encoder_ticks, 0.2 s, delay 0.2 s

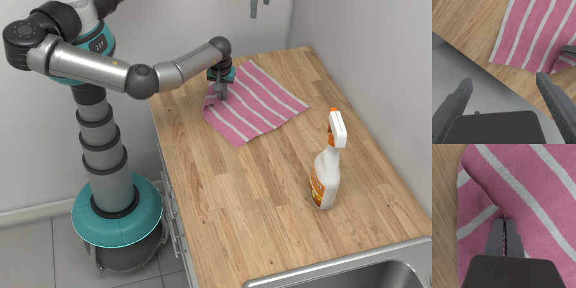R joints 75 -13 -92 64 83 -73 -30, 357 221 16, -6 23 -97, 96 29 1, 2. L joints 137 68 -125 86 106 -101 14, 383 402 252, 0 0 -100, 0 -100 0, 80. Torso joints 306. Camera 914 -816 1043, -34 60 -73, 87 49 1
2906,1902,1003,2782,2989,1219,1707,2,3604,2819,629,3024,3249,904,2211,80,306

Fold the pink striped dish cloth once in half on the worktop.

2930,1915,1021,2828,2997,1194,1738,0,3604,2819,629,3024,3249,904,2211,80,306
